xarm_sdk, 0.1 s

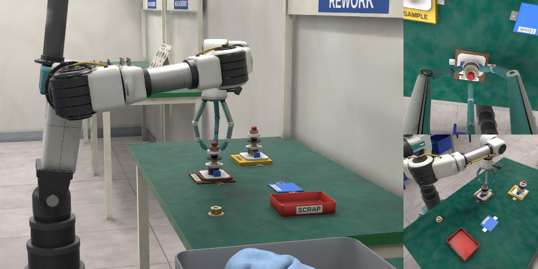R 511 187 105, 0 0 -100, -40 -91 0, 47, tips 0 -30 199, 26 15 199, -26 15 199. Camera -47 -1779 533, 25 95 -19, 97 -26 0
arm.set_servo_cartesian([511.4, 186.9, 105.1, -179.9, 0.2, -23.8])
arm.set_gripper_position(227)
arm.move_thumb(0.0, -29.7, 199.4)
arm.move_index(25.9, 15.2, 199.4)
arm.move_middle(-25.8, 14.6, 199.4)

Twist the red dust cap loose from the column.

arm.set_servo_cartesian([511.6, 186.4, 105.2, -180.0, 0.2, -66.3])
arm.move_thumb(0.0, -29.2, 199.3)
arm.move_index(26.1, 15.2, 199.3)
arm.move_middle(-25.0, 14.4, 199.3)
